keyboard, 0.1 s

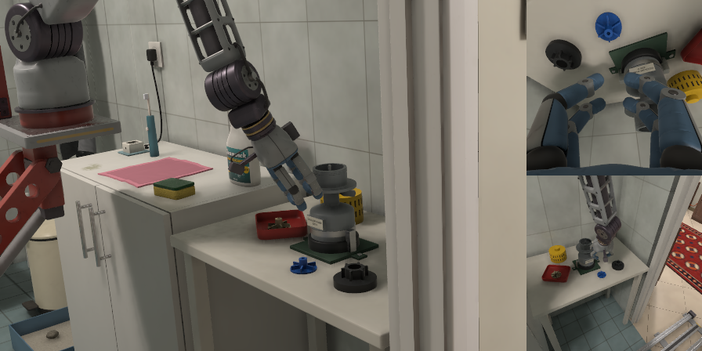R 49 381 1318, 46 88 14, -28 -1 96, 24, tips 19 -20 147, 18 20 147, -18 20 146, -18 -20 146. Base. Camera 525, -2 25 97, 100 8 0

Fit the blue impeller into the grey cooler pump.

> d1 f22 s2 x1
